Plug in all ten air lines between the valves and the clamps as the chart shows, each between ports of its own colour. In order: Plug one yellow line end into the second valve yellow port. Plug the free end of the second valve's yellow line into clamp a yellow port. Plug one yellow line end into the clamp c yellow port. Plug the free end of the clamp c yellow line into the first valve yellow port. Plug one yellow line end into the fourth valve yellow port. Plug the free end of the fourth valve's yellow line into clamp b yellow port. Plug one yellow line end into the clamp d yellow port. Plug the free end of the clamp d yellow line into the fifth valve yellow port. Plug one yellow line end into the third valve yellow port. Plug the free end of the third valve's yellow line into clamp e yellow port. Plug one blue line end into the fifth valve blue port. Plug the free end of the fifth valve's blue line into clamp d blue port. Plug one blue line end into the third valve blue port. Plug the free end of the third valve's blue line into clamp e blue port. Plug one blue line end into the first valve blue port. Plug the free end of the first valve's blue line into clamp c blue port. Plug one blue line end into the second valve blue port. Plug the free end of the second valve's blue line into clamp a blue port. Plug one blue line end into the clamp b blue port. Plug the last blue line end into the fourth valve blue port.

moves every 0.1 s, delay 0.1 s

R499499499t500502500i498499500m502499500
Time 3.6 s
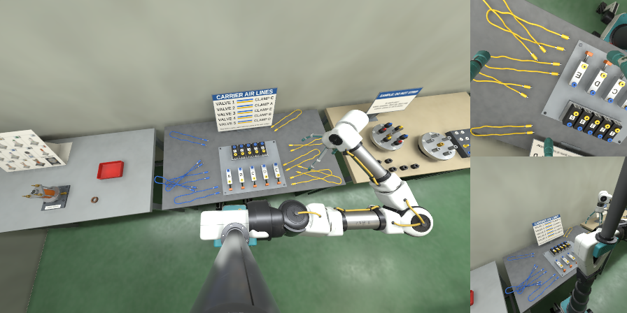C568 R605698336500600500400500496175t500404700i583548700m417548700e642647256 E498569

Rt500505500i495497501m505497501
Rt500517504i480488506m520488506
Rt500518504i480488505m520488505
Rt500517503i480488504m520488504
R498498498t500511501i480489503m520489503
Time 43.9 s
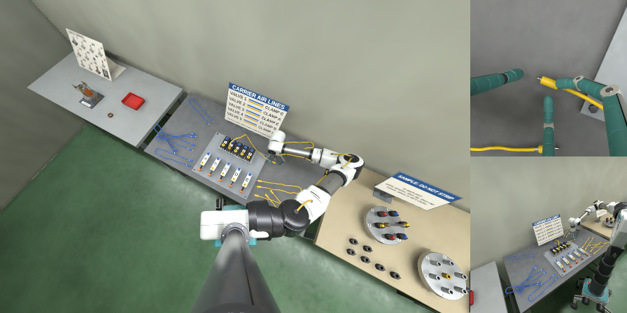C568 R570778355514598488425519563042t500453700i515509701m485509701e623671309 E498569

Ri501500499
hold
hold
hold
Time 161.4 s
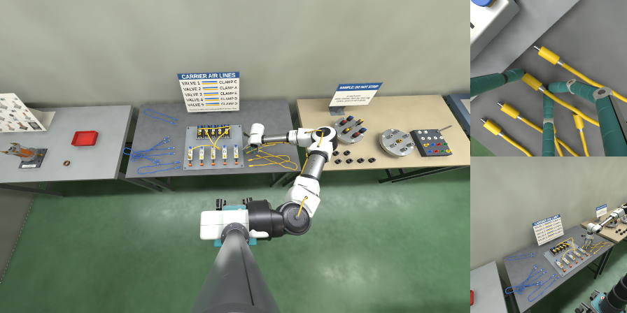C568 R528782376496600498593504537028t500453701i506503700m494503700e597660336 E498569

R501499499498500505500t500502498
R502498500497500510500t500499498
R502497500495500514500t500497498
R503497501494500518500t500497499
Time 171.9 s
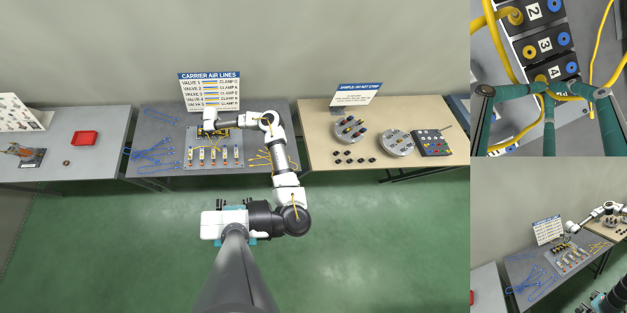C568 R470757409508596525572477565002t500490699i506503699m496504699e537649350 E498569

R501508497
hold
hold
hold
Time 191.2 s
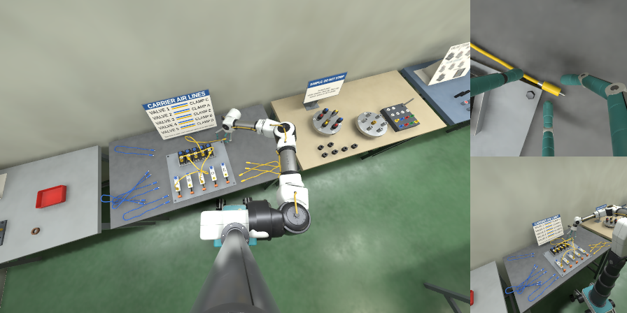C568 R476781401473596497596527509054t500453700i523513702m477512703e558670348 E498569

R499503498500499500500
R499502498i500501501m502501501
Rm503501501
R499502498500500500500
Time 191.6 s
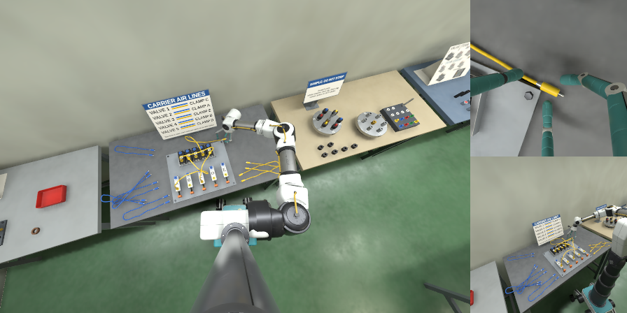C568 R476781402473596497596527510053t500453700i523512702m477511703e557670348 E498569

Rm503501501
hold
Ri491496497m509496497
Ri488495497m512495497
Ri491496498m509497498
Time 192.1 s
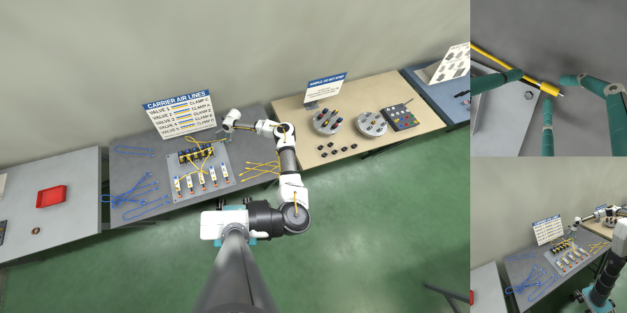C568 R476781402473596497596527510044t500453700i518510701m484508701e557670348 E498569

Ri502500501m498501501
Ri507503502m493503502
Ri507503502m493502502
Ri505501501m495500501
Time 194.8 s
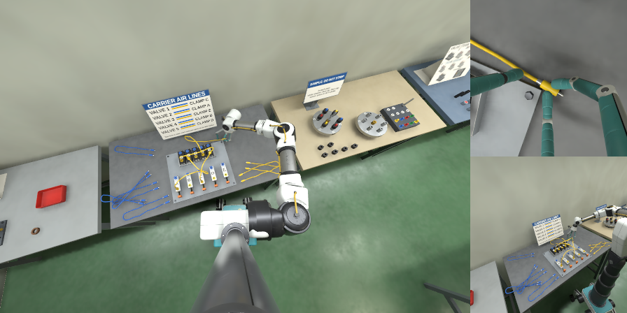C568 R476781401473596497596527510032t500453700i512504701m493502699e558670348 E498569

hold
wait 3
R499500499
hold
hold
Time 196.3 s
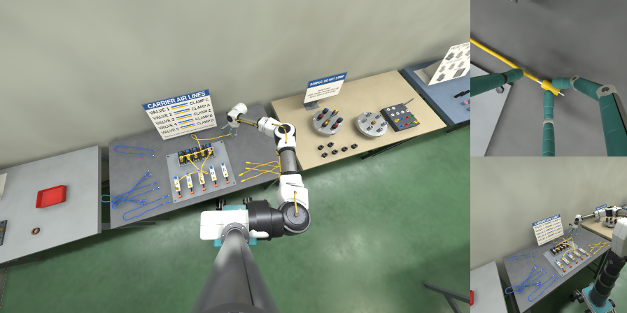C568 R488779411474596495594527520032t500453700i513505701m494503699e558672348 E498569

R509506507500497499500
R503503502
hold
hold
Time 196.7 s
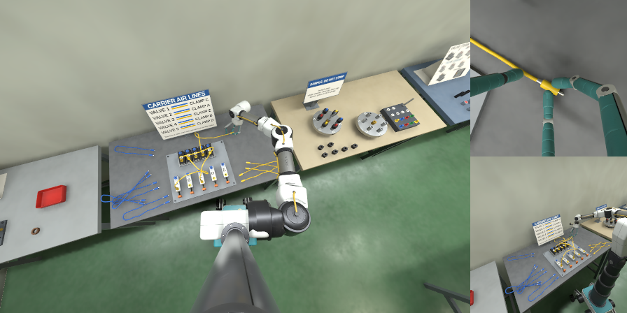C568 R492781415474596493593526524032t500453700i513504701m494503699e555675347 E498569

hold
Ri506503500m496503499
Ri504503499
Ri504503499m496503499
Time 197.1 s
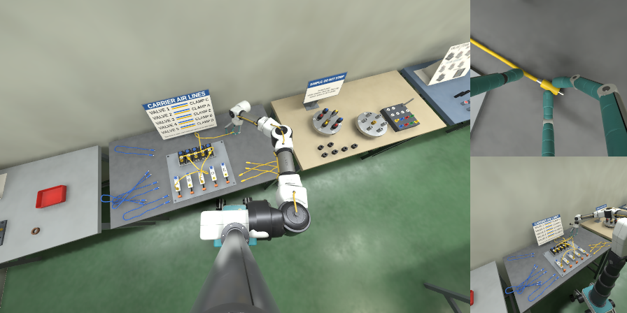C568 R493781415475596493593526524034t500453700i516505701m493503697e555675347 E498569

Ri506504500m495503499
Ri508506501m493504500
Ri510507502m492504501
R500499499i511508503m491505502
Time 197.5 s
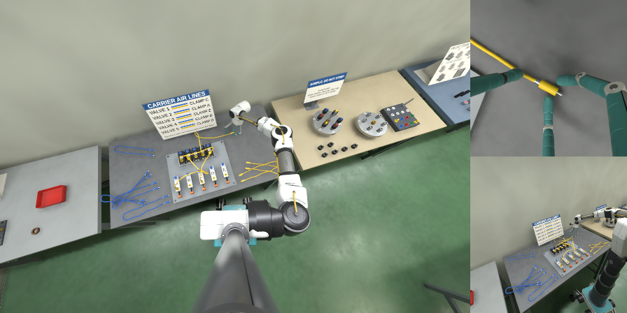C568 R493781415475597493593526524044t500453700i521508700m486508697e555675347 E498569

Ri509506502m492504501
Ri506505502
Ri504504502
R499501499500500500500i500503502
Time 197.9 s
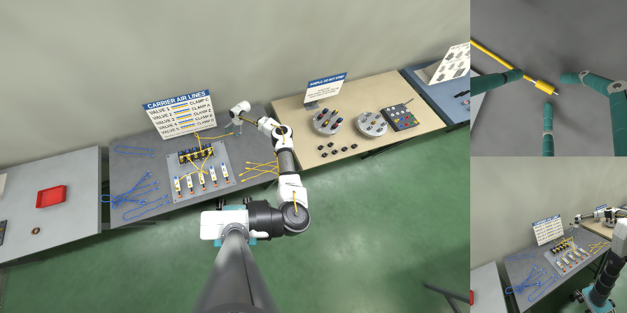C568 R493781416475597493593526524054t500453700i525510701m477512698e555675347 E498569

Ri498501502
R499501498i496501502
R499500497i496501501
R499495497i497501500
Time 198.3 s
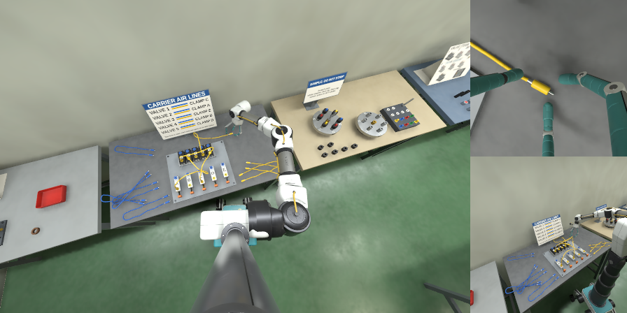C568 R493781416475597494593526524053t500453700i523510702m477513698e555675347 E498569

R498489496500500499500
R494485494501500496500i500500498e500486503
R490485490502500493500i502501498m500500501
R485488487502500490500i503502499m500501501
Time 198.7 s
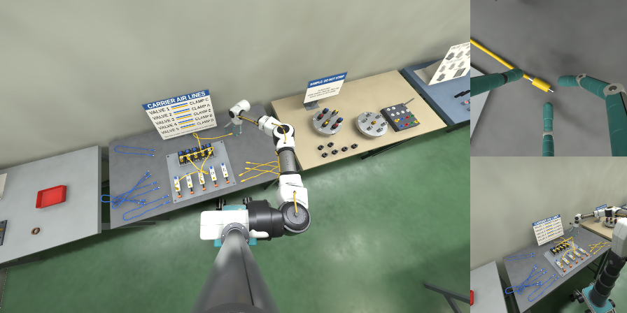C568 R491777414478597495594523525052t500453700i521510700m477513698e556670348 E498569

R483492485503500488500
R484493486503500488500i501502499
R485495488503500490500
R491496492502500493500
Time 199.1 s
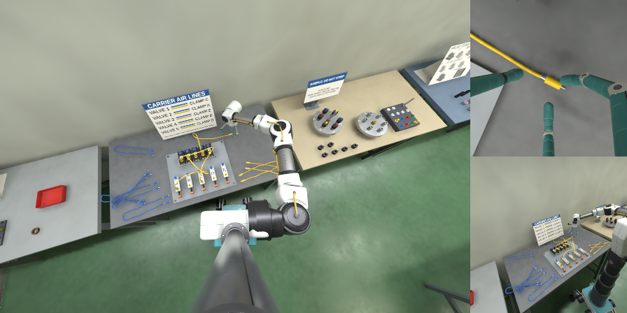C568 R487775410491600498596509525054t500453700i523513699m477513699e551666349 E498569

R495498495
hold
hold
hold
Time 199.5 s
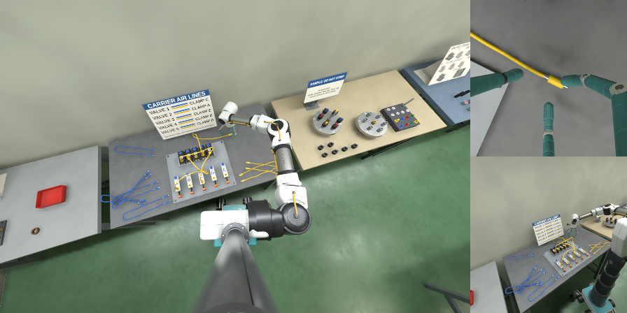C568 R487775409494600499597506525054t500453700i523513699m477513699e550665349 E498569

hold
hold
R499498498
hold
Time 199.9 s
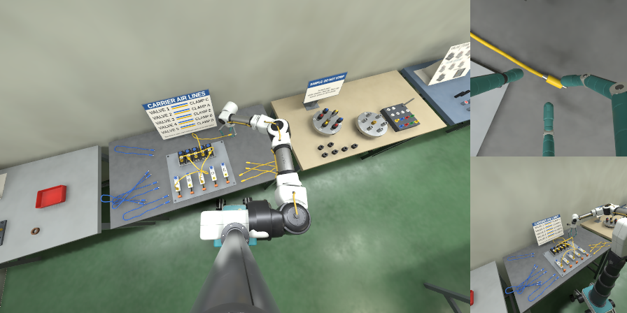C568 R487775409494600499597506525054t500453700i523513699m477513699e550665349 E498569

hold
hold
R500489499
R500479499
R499469499e505482502
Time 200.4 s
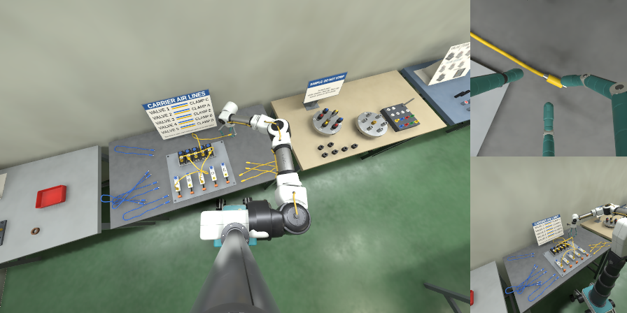C568 R487774409494600499597506525054t500453700i523513699m477513699e550665349 E498569

R499465498e505479502
R499460499e506475501
R499456499
R499450499
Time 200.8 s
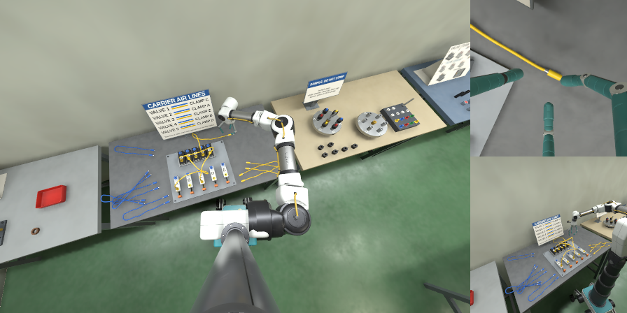C568 R487761409494600499597506525054t500453700i523513699m477513699e554655350 E498569

R500447499
R499447498
R499450499e504474498
R499457499e502478498
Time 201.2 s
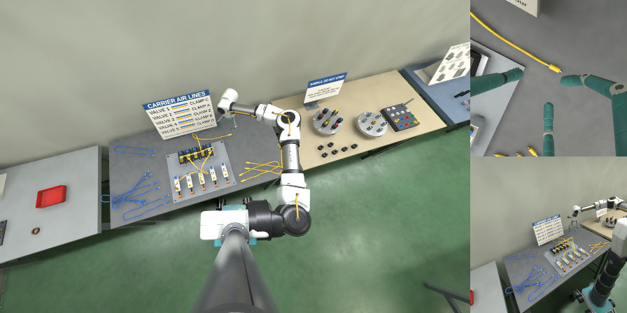C568 R487746409494600499597506525054t500453700i523513699m477513699e556648350 E498569

R499466499e500481498
R499479498e500491499
hold
hold
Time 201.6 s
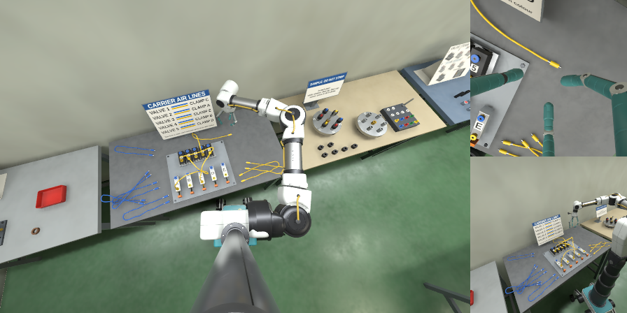C568 R487733409494600499597506525054t500453700i523513699m477513699e557641349 E498569

hold
hold
hold
B500499505
B501496513
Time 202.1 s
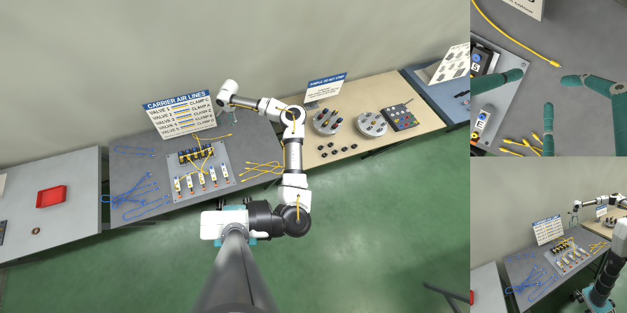C568 R487733409494600499597506525054t500453700i523513699m477513699e557641349 E498569

B501493523
B502490532
B502487541
B503484550
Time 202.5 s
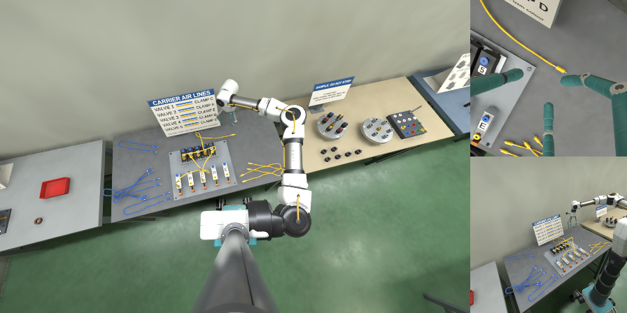C568 R487733409494600499597506525054t500453700i523513699m477513699e558641349 E498569

B503482558
B504480565
B504479570
B505477575
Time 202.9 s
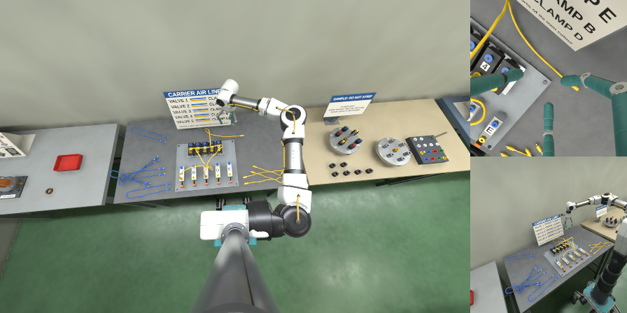C568 R487733409494600499597506525054t500453700i523513699m477513699e556641351 E498569

B505476579
B505475582
B505475583
B506475583
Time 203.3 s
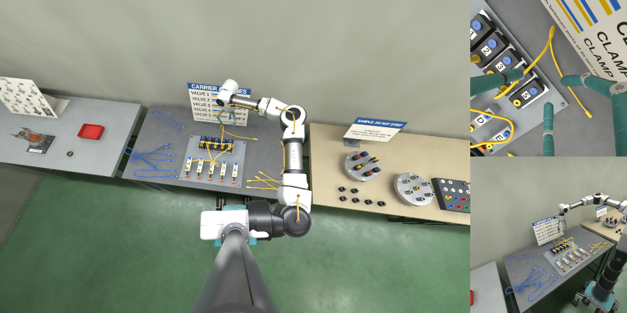C568 R487733409494600499597506525054t500453700i523513699m477513699e556641351 E498569

B506475583
B505475581
B505476578
B505478573
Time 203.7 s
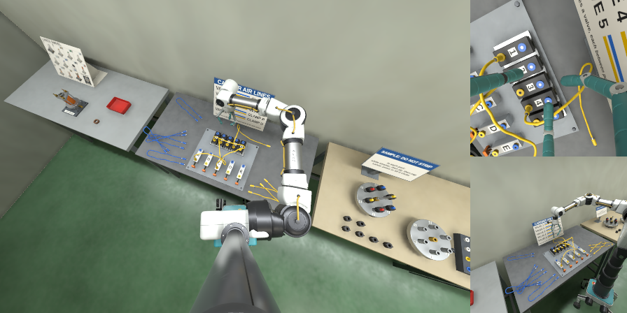C568 R487733409494600499597506525054t500453700i523513699m477513699e556641351 E498569

B504480568
B503481562
B503483554
B503486546
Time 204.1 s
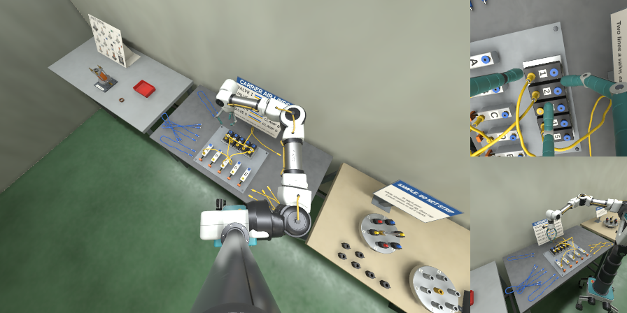C568 R486733409494600499597506525054t500453700i523513699m477513699e557641349 E498569

B502489538
B501491529
B501494519
B501497509
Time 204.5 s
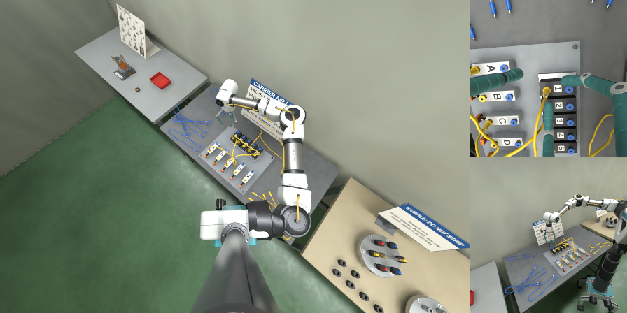C568 R486733409494600499597506525054t500453700i523513699m477513699e556641349 E498569

hold
hold
hold
R503499497500498500500
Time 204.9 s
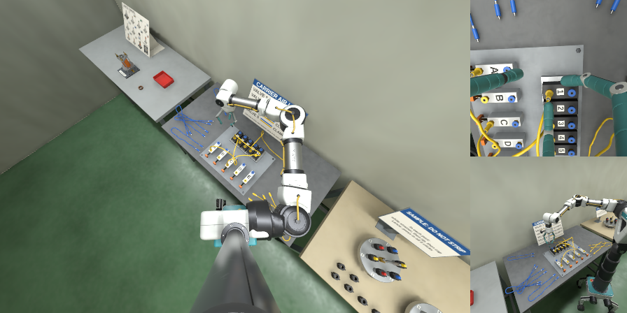C568 R486733409494600499597506525054t500453700i523513699m477513699e557641349 E498569

R507499495500495500500
R511499493500493500500
R514498491500491500500
R520498489500488500500
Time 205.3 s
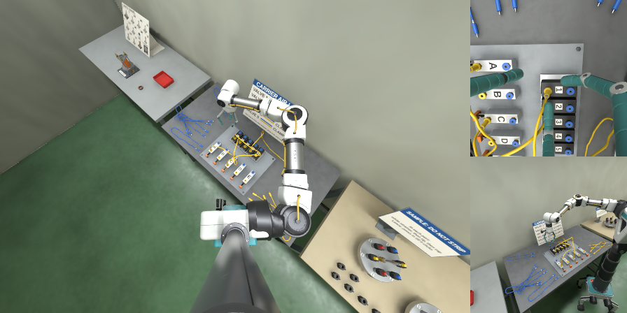C568 R489733408494600499595506531054t500453700i523513699m477513699e561640349 E498569

R525499485500484500500
R532499482500480499500
R535499480500478499500e535497491
R537499479500477499500e536495489
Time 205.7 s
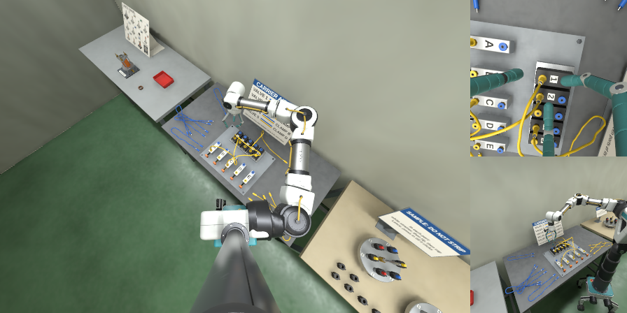C568 R499733403495600498587505549054t500453700i523513699m477513699e573640346 E498569

R537499479500476500500
R537499479500476500500
R537499479499476500500
R537499479499476499500
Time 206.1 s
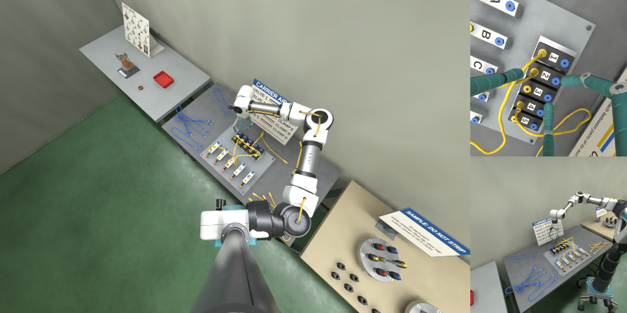C568 R510733397496600497572505569054t500453700i523513699m477513699e582638343 E498569

R537499479500476499500
R537499479500477499500
R537499479500477499500e533498480
R537499480500477499500
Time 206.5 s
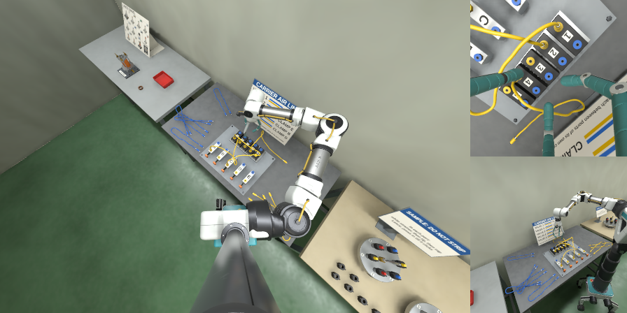C568 R525733390497600496547504588054t500453700i523513699m477513699e597639335 E498569

R536498480500476500500
R537498479499476500500
R537499479499476500500
R537499479500477499500
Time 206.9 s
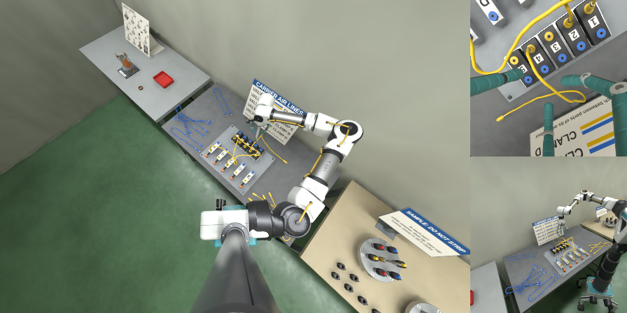C568 R538733383498600496520504598054t500453700i523513699m477513699e608639327 E498569

R537499479500477499500
R537499479500477499500
R537499479500476500500e527503471
R537499479500476500500e527503469
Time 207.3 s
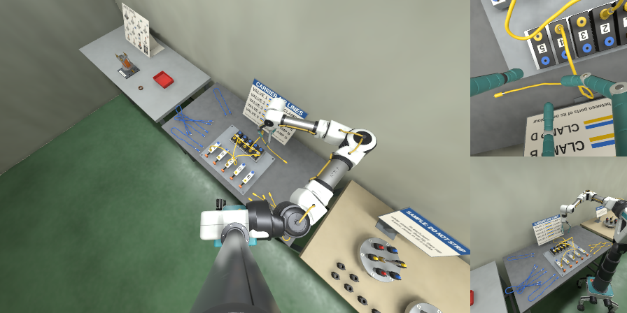C568 R549733377500600496496504600054t500453700i523513699m477513699e616640320 E498569

R536498479500476500500e526504468
R536498479500476499500e525505467
R537499479500477499500e524505465
R537499479500477499500
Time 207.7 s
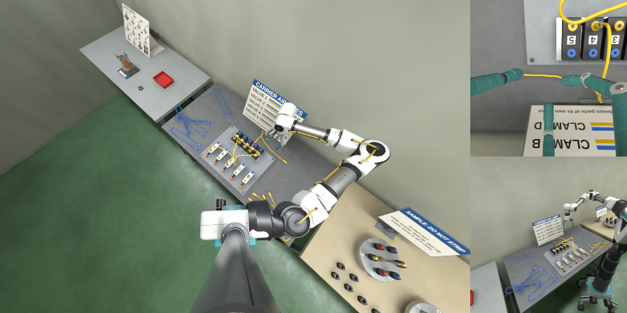C568 R564733370501600497464504593054t500453700i523513699m477513699e627642306 E498569

R537499479500477500500
R537500479500476500500
R536504480500476500500
R535513480500477499500
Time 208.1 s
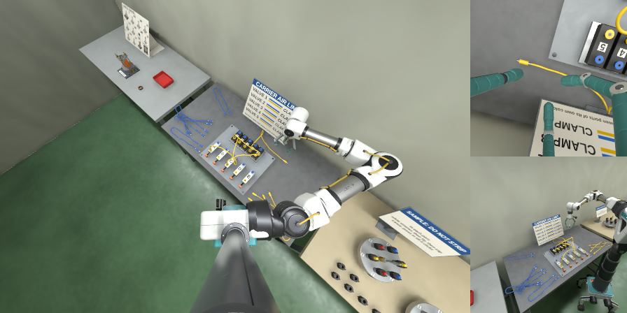C568 R576733364502600497442503582054t500453700i523513699m477513699e632643297 E498569

R532523481500479499500
R525534485500484499500
R516541490500490500500
R507544495500495500500e500509500
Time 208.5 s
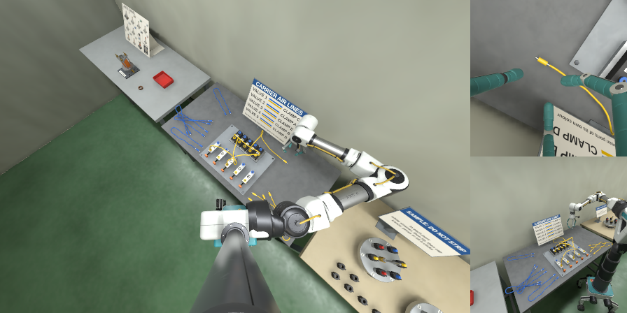C568 R588742358503600498422503563054t500453700i523513699m477513699e637649286 E498569

R502545498e498507507
R499544499
R499544499
R499544498
